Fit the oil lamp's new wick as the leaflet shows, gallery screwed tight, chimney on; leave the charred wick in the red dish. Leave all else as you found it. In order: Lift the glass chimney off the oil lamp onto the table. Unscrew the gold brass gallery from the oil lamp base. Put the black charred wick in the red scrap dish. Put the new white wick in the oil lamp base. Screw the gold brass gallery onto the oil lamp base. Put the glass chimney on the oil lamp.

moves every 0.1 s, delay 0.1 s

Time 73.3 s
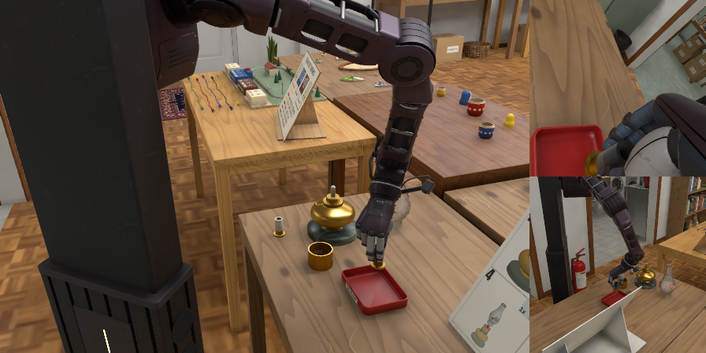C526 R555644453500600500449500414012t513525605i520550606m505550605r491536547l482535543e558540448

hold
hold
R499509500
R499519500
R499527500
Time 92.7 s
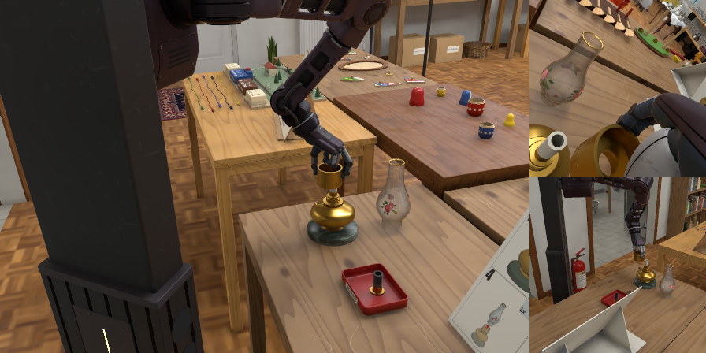C526 R536619506500600500598500481051t512507604i520571605m505572605r492535547l482535543e547523491

R505511517501479500500e500510497
R502516507501490500500e499513498
R499514501
R498508500
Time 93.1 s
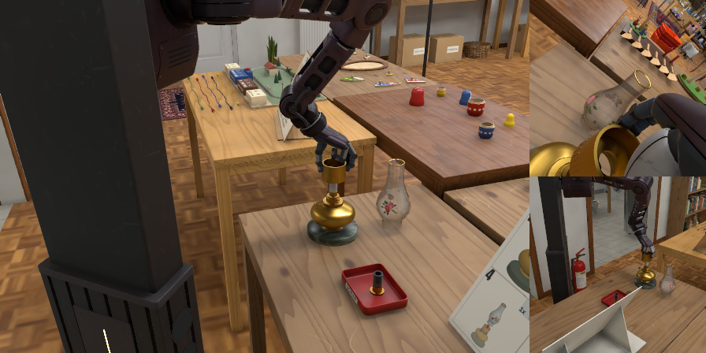C526 R539623514500600500599500512051t512507604i520571605m505572605r492535547l482535543e548525491

hold
hold
hold
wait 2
R498499499
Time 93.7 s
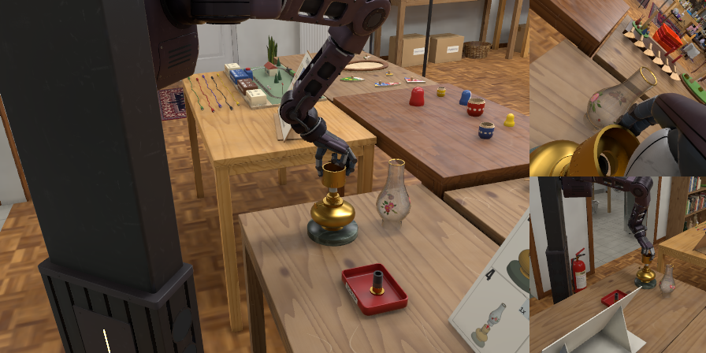C526 R539625514500600500599500512051t512507604i520571605m505572605r492535547l482535543e547527491

hold
hold
R499499499
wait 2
R499499501
R499500502
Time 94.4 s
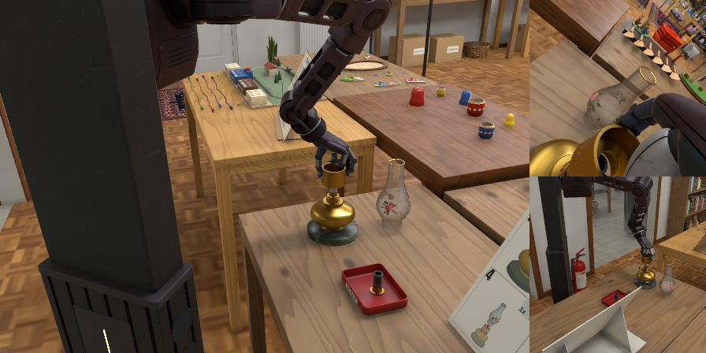C526 R539625514500600500599500512051t512507604i520571605m505572605r492535547l482535543e547527491

R499501502
R498503501
R499504500
R499505500
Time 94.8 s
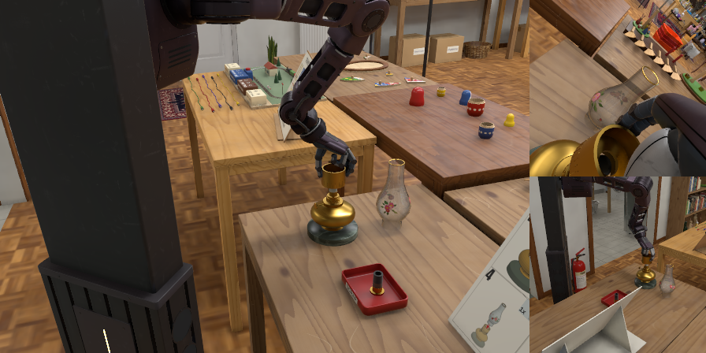C526 R538626515500600500599500512051t512507604i520571605m505572605r492535547l482535543e547527491

R499505500
R498505500
R498505499
R499506499e501508496
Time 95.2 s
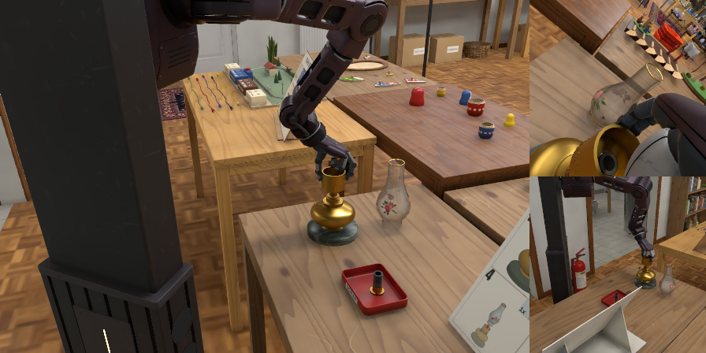C526 R539628515500600500599500512051t512507604i520571605m505572605r492535547l482535543e546529491

R499506500e501507496
R499505500e501508495
R499505500e500506497
R499505499e500507497
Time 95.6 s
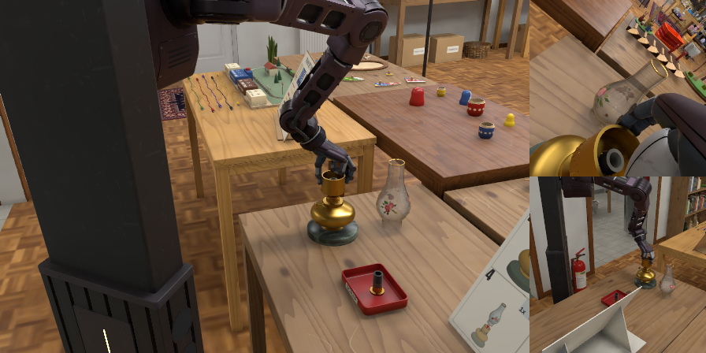C526 R538631515500600500599500512051t512507604i520571605m505572605r492535547l482535543e546532490

R499505500e500505498
R499505500
R499505500
R499505499
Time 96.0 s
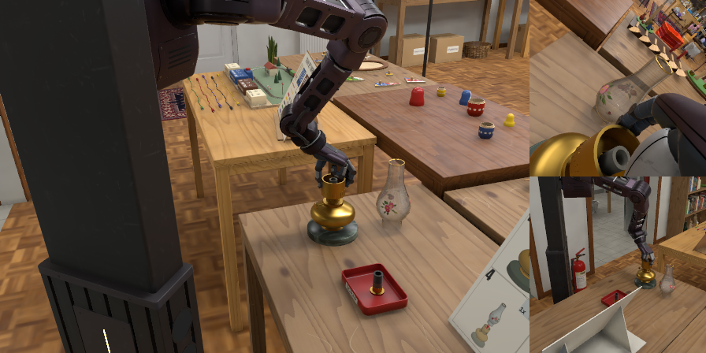C526 R539633515500600500599500512051t512507604i520571605m505572605r492535547l482535543e546534489

R499506499
R499506500
R499505500e499507497
R499504500e500507496
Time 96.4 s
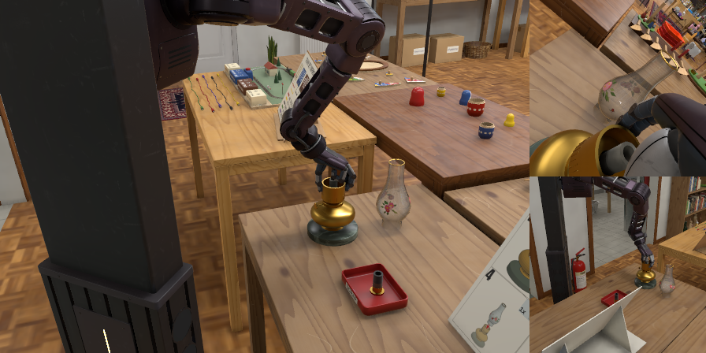C526 R539636515500600500599500512051t512507604i520571605m505572605r492535547l482535543e545536490

R499503499
R499499499t502520498m501492499r500501499l500500499
hold
hold
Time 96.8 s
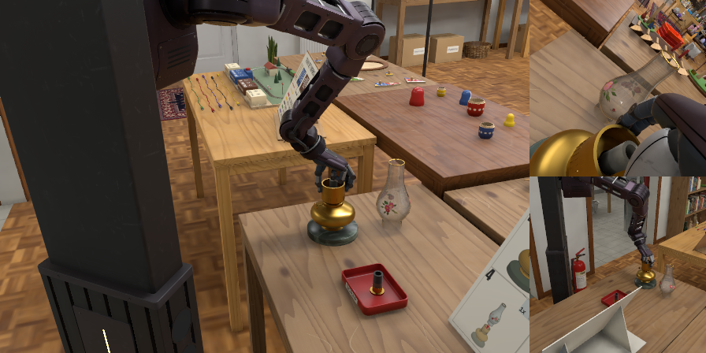C526 R538636515500600500599500512051t512507604i520570605m505571605r492536547l481535543e545538489

hold
hold
hold
R500500500500514500500
R500500500500529500500
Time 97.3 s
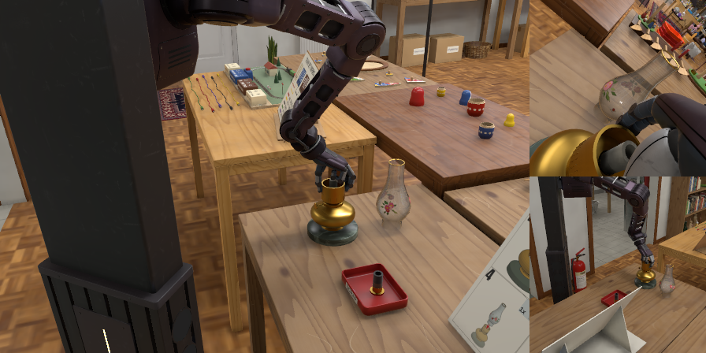C526 R539636515500600500599500511051t512507604i520570605m506571605r492536547l481535542e545538489

R500500500500545500500
R501500500500553500500e489510508
R501500499499559500500e487505513
R501500499500560500500e487502514
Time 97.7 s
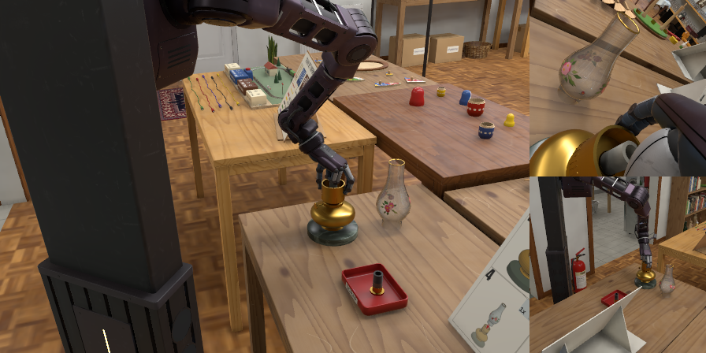C526 R539636515500600500587500451051t511507604i520570605m506571605r492536547l481535542e542541490

R501499499500560500500e490503510
R501499499500560500500
R501500499500560500500t504520498i499491499e496510498
R500500498500559500500e499508497
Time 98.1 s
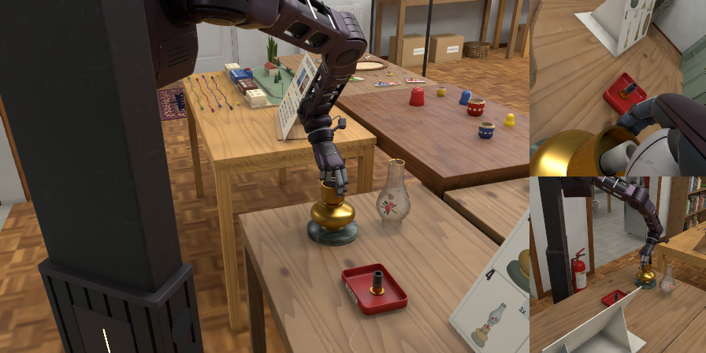C526 R539636514500600500523500403051t510507604i520570605m506571605r492536547l481535542e538543494

R500499499500559500500t506521498
R500499499500560500500
R501499498500560499500
R501500498500559499500
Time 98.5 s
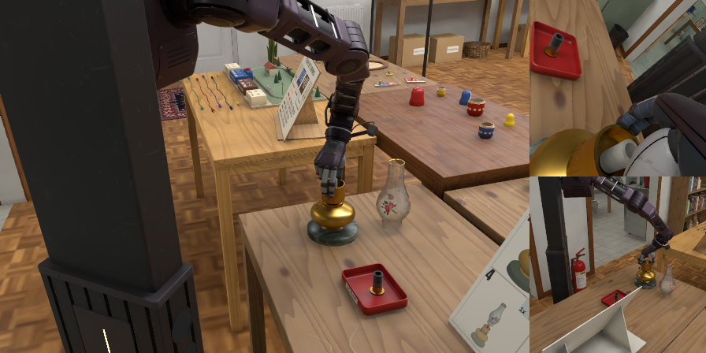C526 R539636514500600500445500417051t512507605i520571605m506572605r492536547l481535542e539546491

R500499498500560499500
R500499497500560500500
R500499497501560500500
R500499498501560500500e524489455
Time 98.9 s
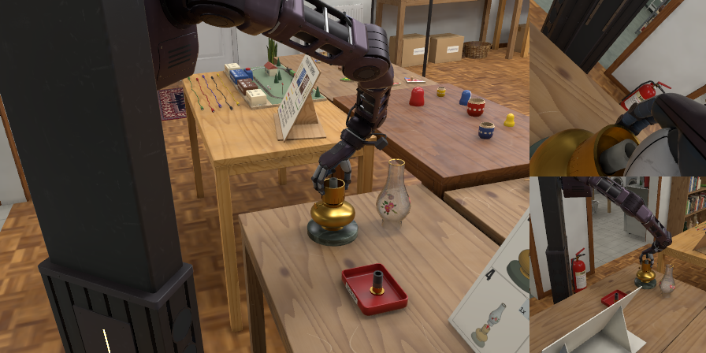C526 R539637514500600499401500483051t512508605i520571605m506572605r492536547l481535542e547547478

R499499498500560500500
R499499498500560500500t503518498m499490499
R499499498500560500500
R499499499501561500500
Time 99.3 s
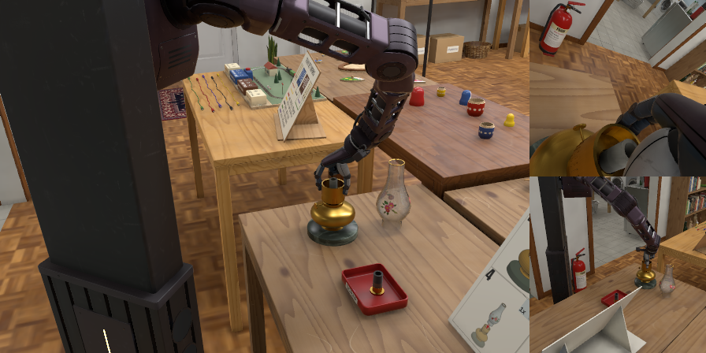C526 R538637514500600499420501561051t513508605i520572605m505572605r492536547l481535542e555542462

R498499500501560500500
R498499500501560500500
R498499500500560500500t500519497i499489499
R499499500500560499500
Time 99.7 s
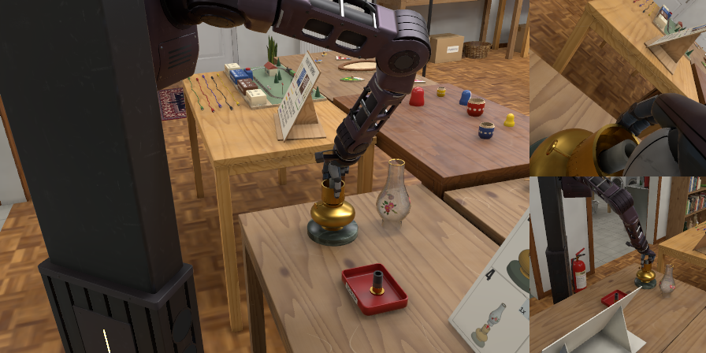C526 R538637514499600500491500600051t514508605i520571605m505572606r492536547l481535542e558538456

R499499500499560499500e492516509
R499499500500556499500
R499499500500536499500
R499499499500515499500
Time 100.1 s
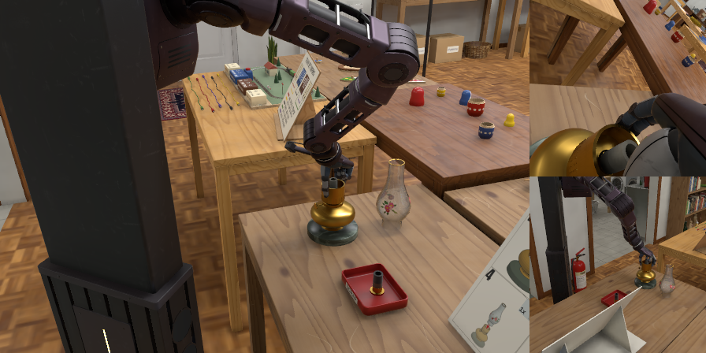C526 R538637514500600500564500577051t513508604i520571605m505572606r492536547l481535542e555544459

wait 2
R500499499500500500500t500514499i499492500m500493499
Rt500505500i500497500m500498500
R500499500t500499500i500501500m500501500
Rt500497500i500503500m500503500
Rt500495500i500505500m500505500
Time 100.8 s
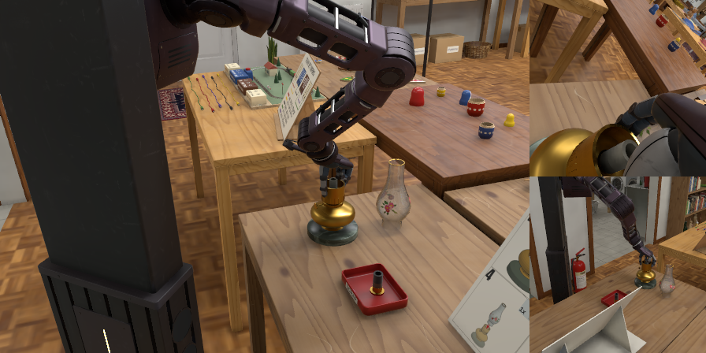C526 R538637514500600500568500573053t513506605i520572605m505573606r492536547l481535542e554546460

Rt500494500i500506500m500506500r500499503l500499503
Rt499496500i500504500m500503500
Ri499501500r500498506l501499505
Rt499500500r500499503l501500502
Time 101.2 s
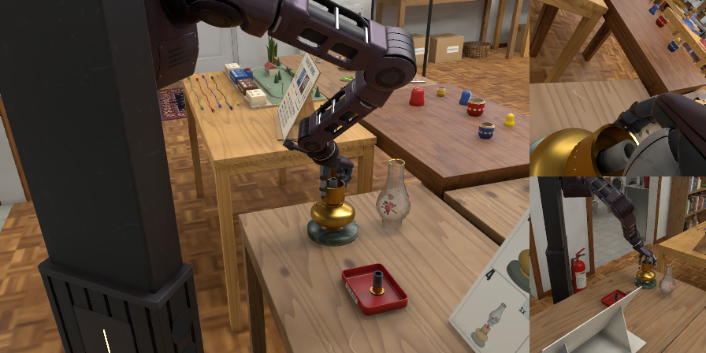C526 R538637514500600500568500573065t513500605i520578605m505578606r492535549l481534545e554545460

Rt500501500l500500501
R499500500500498500500r500500502l500500501
R499500500500486500500r500499502e504493498
R499500500500472500500r500500502
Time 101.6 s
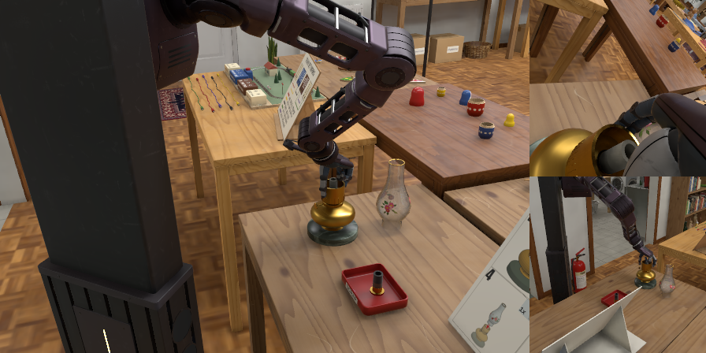C526 R538637514500600500568500574065t512501605i520578605m505578606r492534552l482534547e554545460

R500499500500456500500r500500502l500500501
R500499500500446500500l500500501e508483491
R499499500500440500500
R498499500500439500500l501499502
